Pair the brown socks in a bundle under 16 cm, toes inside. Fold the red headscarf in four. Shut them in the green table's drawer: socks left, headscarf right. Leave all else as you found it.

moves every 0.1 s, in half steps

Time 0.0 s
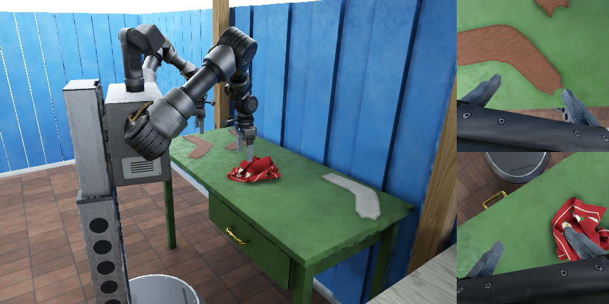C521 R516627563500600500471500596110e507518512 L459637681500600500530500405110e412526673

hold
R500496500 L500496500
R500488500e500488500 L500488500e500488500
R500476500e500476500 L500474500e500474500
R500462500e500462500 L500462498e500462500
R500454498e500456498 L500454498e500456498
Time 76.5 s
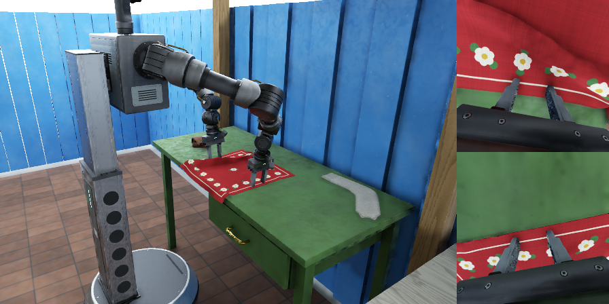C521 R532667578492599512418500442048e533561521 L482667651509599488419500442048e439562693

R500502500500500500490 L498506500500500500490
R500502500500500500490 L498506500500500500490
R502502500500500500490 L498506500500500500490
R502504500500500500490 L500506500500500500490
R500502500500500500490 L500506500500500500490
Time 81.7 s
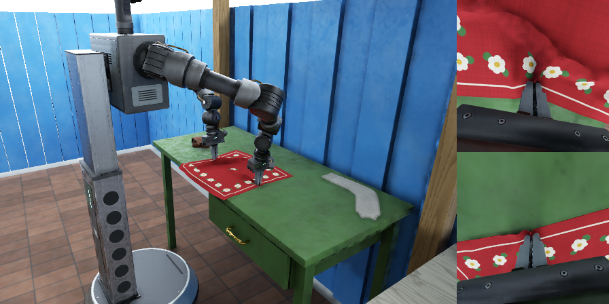C521 R532667578492599512418500442002e533561521 L482667651508599488419500442003e439562693

R525422505506498497500e512446475 L510426521502500491500e495440538
R532396508507498495500 L513398526502498489500e494420542
R528396507507498495500 L511396524502498491500e490426536
R533400512509498494500 L515400526502498491500e489430530
R542408517509498494500 L524408530502498491500
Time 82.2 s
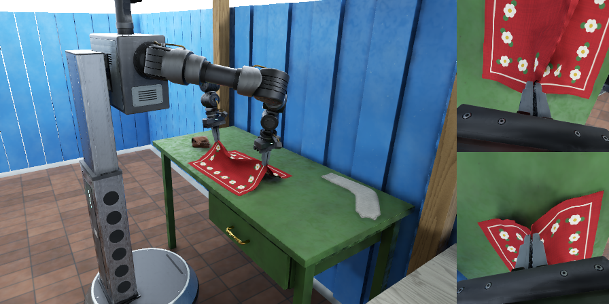C521 R540641580497598519420508441002e535547514 L485642657517598491420508441003e437545702

R550418527507498493500 L535418534504498491500
R556424538507498493500 L544424541506498491500
R562432548508496490500 L551432543508498490500
R566438551508496490500 L557438546508496490500
R571440554508496488500 L562440548508496490500
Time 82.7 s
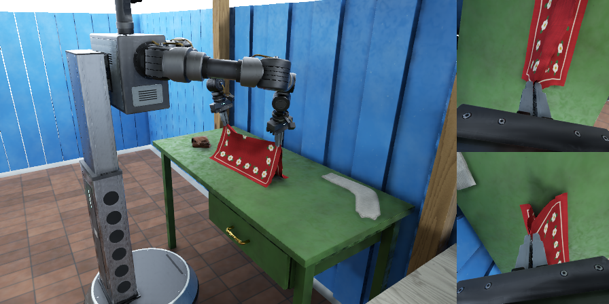C521 R556623591503597525422519440002e537538516 L498624668525597497422519440003e436532704

R571440556508496488500 L564442547508496490500e510458488
R573440556508498488500e506468546 L564442547508496490500e510460486
R571442556508498490500e507468550 L564440549510496488500e510464486
R571440556508496490500 L562440549508496488500e506466489
R567444553508496490500 L557444546508498490500
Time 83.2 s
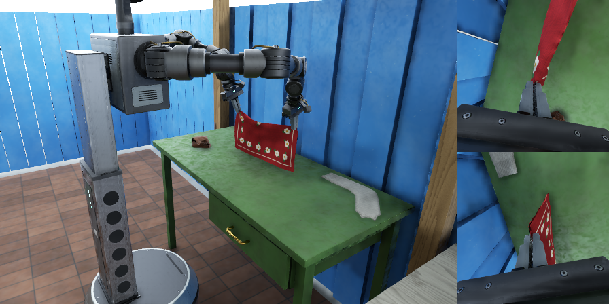C521 R575608605511594532426530439002e539531528 L514608680534594505426530439003e438522701

R543464535505498493500 L536464530
R517488513501500496500 L514486510504500497500
R502498500
hold
L498500500
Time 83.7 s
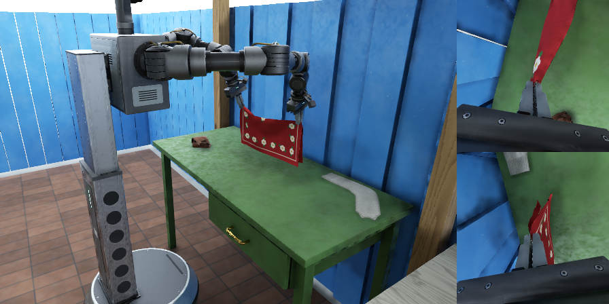C521 R579605608513593534427532439002e539529533 L518605682536593507427532440003e439519700

hold
hold
L498500500
hold
R498498498
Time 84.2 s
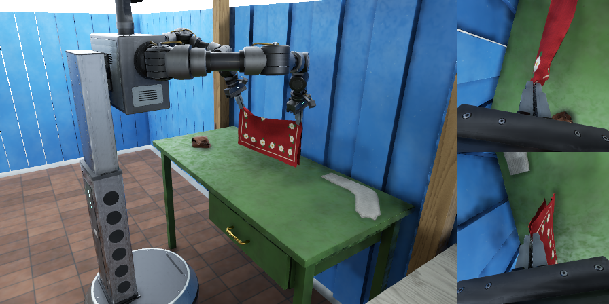C521 R579605608513593534427532439002e539529533 L517605682536593507427532440003e439520700

hold
hold
hold
R500500500
hold
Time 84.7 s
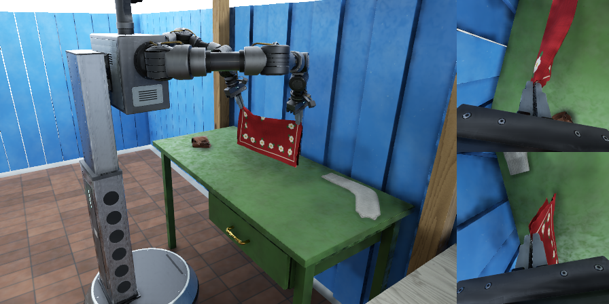C521 R579605608513593534427532439002e539529533 L517605682536593507427532440003e439519700

hold
hold
hold
hold
hold
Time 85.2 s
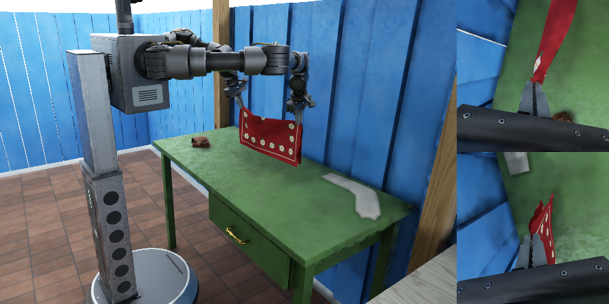C521 R579605608513593534427532439002e539529533 L517605682536593507427532440003e439519700

hold
hold
R476528478502500498500 L476528480502498498500
R452556458503500495500 L450556459503498495500
R437572445505500495500 L435572445503500495500
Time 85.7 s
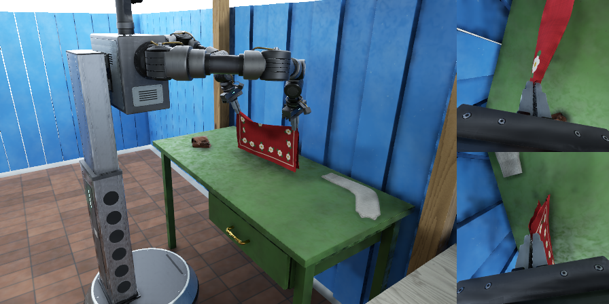C521 R572612603515593535428534440002e538532526 L511613677537592508428534440003e438523702

R437570447 L439568444503502495500e496540509
R440572448504500497500e492524459 L440572450503500495500e502544502
R442574452505500495500e484534438 L442574452503500495500e503548495
R442574452505500495500e479546433 L443578454503500495500
R441578448505500495500 L442578452503500495500
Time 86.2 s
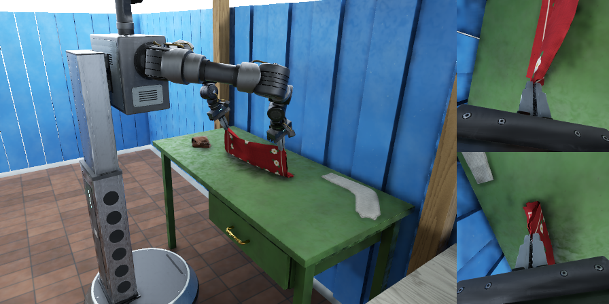C521 R557631590519591538429539441002e534542509 L496632665541590511430539441003e438535702

R444576449505498495500 L444574449505500495500
R441578448503500495500 L440578450
R444576451503500495500 L442576452503500495500
R444576451505500495500 L442576452505500495500e507574470
R442570452505500495500 L442570452505500495500e509568462
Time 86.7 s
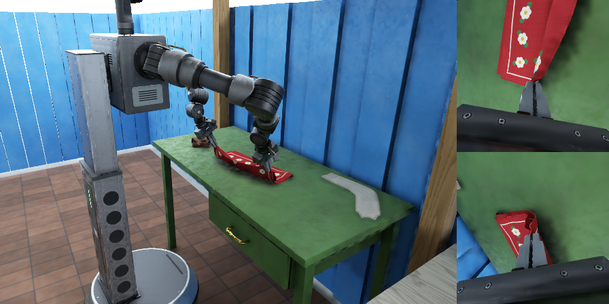C521 R542651578523588541431544443002e528553496 L481651652545588514431545443003e440553696

R442558450 L442560452e505564462
R442548450504500497500 L442548450504500497500e503562463
R442538450 L440538450e503560459
R440532450502500498500 L440532450502500498500e502558457
R445526453502500498500 L445526453502500498500e500556455
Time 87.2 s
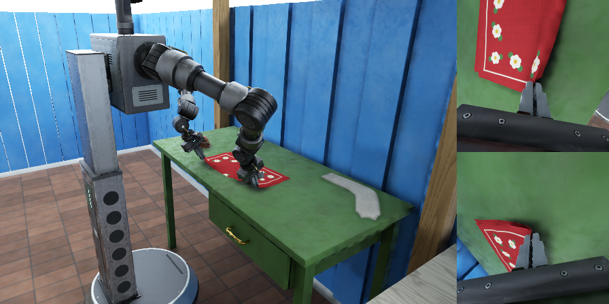C521 R527662565525587543432547444002e521559487 L466662640547587516432547444003e440569686

R464514468 L466514470
L488504488
hold
hold
R500500502
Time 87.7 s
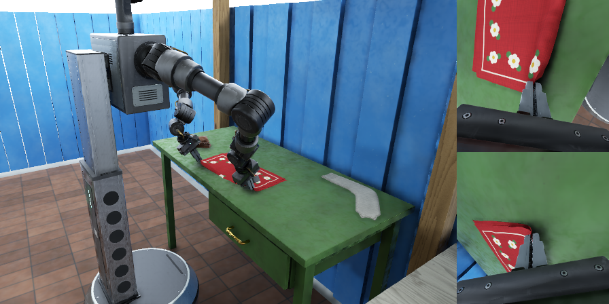C521 R524663562525587543432547444002e519560484 L463664637548586516432548444003e440574682

L500500500
hold
R498500498 L496500499
R495502495 L491502498
R492502489 L487502496
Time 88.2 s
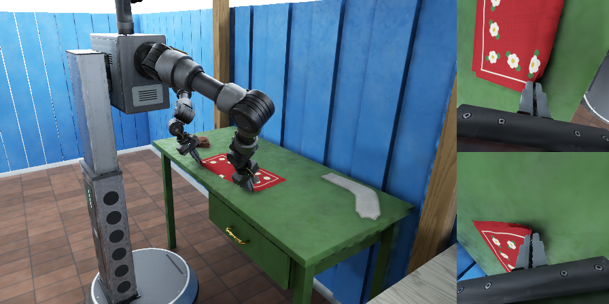C521 R524663562525587543432547444002e519560484 L462664637548586516432548444003e440574682

R491502485 L485502495
R492502489 L487502494
hold
R500500498
hold
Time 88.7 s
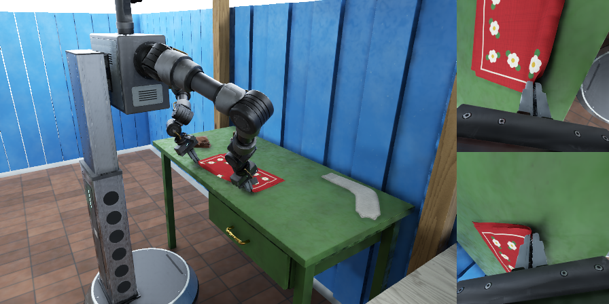C521 R523664560525587543432547444002e518560482 L460664636548586516432548444003e439576681

hold
hold
hold
L500498498
hold
hold
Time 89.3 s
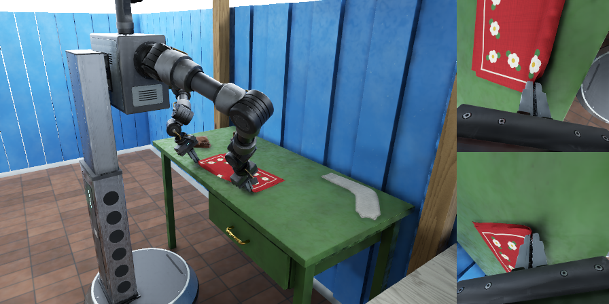C521 R523664560525587543432548444002e518560482 L460664636548586516432548444003e439576681

L500500500
hold
R500500500500500500526 L500500500500500500525
hold
hold
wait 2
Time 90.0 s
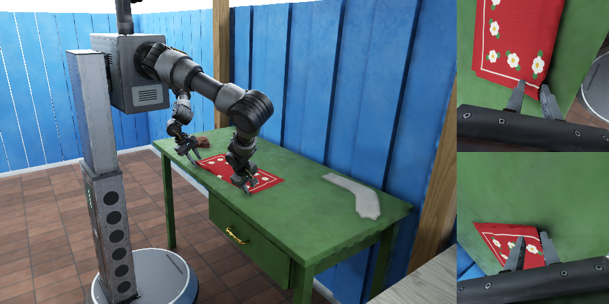C521 R523664560525587543432548444028e518560482 L460664636548586516432548444028e439576681

hold
R498496500 L500496500498500502500
R493476495 L493478495494506513500
R488456490 L488456492491512526500
R484448489 L489448494488516533500e512432544
